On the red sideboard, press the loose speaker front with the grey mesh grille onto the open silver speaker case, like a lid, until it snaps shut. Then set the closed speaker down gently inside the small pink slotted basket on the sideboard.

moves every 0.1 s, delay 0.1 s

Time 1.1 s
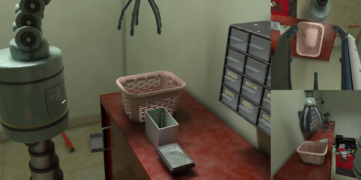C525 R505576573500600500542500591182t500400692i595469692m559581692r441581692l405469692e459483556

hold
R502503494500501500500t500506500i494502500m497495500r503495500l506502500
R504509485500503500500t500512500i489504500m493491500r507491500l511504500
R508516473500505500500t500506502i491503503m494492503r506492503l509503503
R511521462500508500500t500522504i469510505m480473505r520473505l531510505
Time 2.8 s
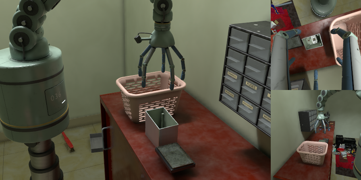C525 R523613509500600501577500564163t500412691i584473691m552571691r448571691l416473691e479505516

R513527453499510499500
R512528453499509499500
R514528453499509499500
R513531455499510499500
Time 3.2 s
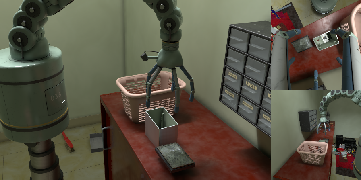C525 R528625489499600501585500553163t500412691i584473691m552571691r448571691l416473691e485518504

R513533458499510499500
R512537461499510499500
R510536468499508499500
R507531478499506499500
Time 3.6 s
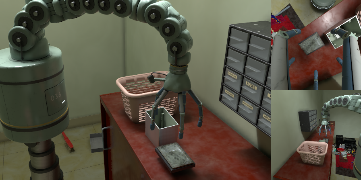C525 R533639471499600500592501540163t500412691i584473691m552571691r448571691l416473691e491537494

R504521488500504499500
hold
hold
hold
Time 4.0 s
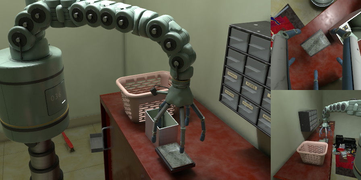C525 R534646466500600501594500535163t500412691i584473691m552571691r448571691l416473691e493549490

hold
hold
R500512500
R500524500
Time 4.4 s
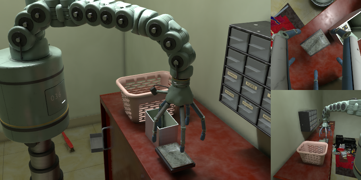C525 R535646466500600500593500536163t500412691i584473691m552571691r448571691l416473691e493548491

R499532499
R499533499
R498533500
R499529499
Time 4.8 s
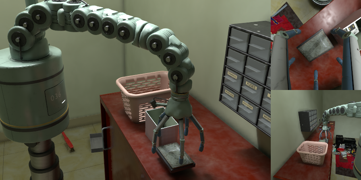C525 R534660466500600501593500536163t500412691i584473691m552571691r448571691l416473691e494558490

R499524500
R500520500e499520503
R501511500
hold
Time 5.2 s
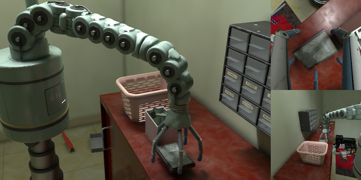C525 R534669466500600501593500536163t500412691i584473691m552571691r448571691l416473691e494568490

hold
hold
Rt500510501i489504501m493491501r507491501l511504501
Rt500527504i486505501m485480503r515480503l514505501
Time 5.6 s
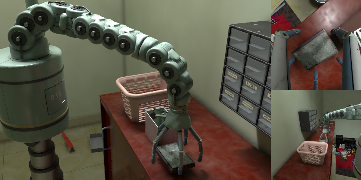C525 R534670466500600500593500536163t500412691i583473691m551571691r449571691l417473691e494569490

Rt500526504i487504501m485480503r515480503l513504501
Rt500519502i489504500m488484501r512484501l511504500
Rt500510499i486504500m493490498r507490498l514505500
Rt500507498m493490498r507491498
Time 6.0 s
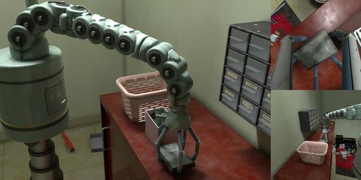C525 R534670466500600500593500536109t500442695i573476692m536550694r464550694l427476691e494569490

Rt500507498m491487498r509488498
Rt500511498m488483498r512484498
Rt500515497i486504501m487482498r512483498l514504501
Rt500519497l515504501
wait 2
Rt500511498i474509501m486480497r514480497l526509501
Rt500530493i447517495m470459488r530459488l553517495
Rt500547487i426524485m458443476r542443476l574524485
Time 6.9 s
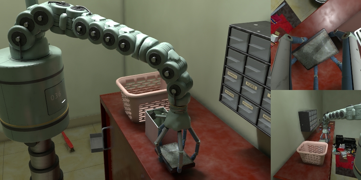C525 R534670466500600500593500536105t500443693i573476691m535548692r465548692l427476691e494569490

Rm460445477r540445477
R500492500t500550487i428523485m464450480r536449480
R500479500t500551488i428522485m467454483r533453482l572522486
R501464501500500501500i427522485m468454483r533453482l572522486
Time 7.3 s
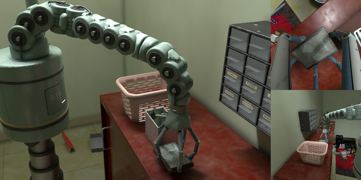C525 R534669466500600500593500536098t500438692i572477691m530542691r470542691l428477691e494568490

R502453503501500501500t500551487i427521484m468453482r532453481l573521485
R502451509502499501500i427520485m468453482r532452481l573520485
R503453519504499502500i427519485m469453482r532452482l573520485
R506461530505499503500t500552487i427519485m469452483r531452482l573519486
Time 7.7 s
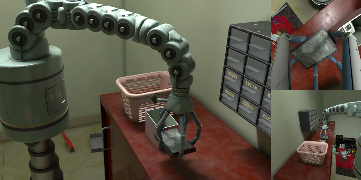C525 R535651468500600502593499536098t500439692i572477691m530542691r470542691l428477691e494552491

R509471539505498503500i426518485m469452483r531452482l573518485
R508481540505498503500t500551487i426517485m470452483r531451482l573518485
R507490534505499502500i426517485m470452483r530451482l574517485
R504496522i426516485m471452483r530451482l574517485
